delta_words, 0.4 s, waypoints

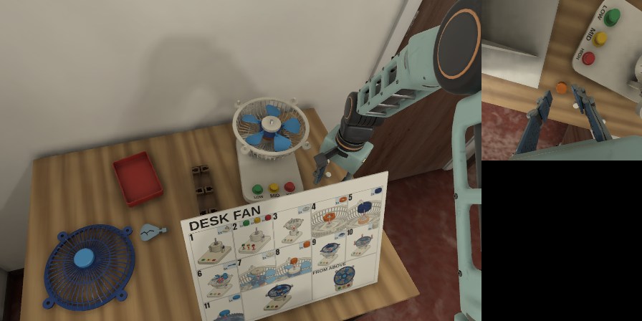R 267 746 465, 0 100 0, -75 0 66, 50. Base. Camera 807, 4 81 58, 100 -4 0

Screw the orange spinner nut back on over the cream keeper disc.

R down 28 close 6 B500500500
